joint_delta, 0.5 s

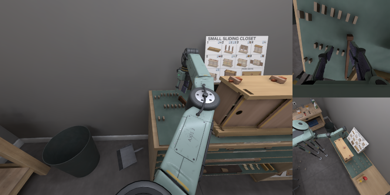R joints 44 104 -87 35 -82 108 -22, 826 -287 120, -6 5 -100, 25 -97 -7, 48. Torso joints 617. Base. Camera 243 -5 511, 80 -4 -60, -6 -100 0

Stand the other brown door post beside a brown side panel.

R438481472380459442439500
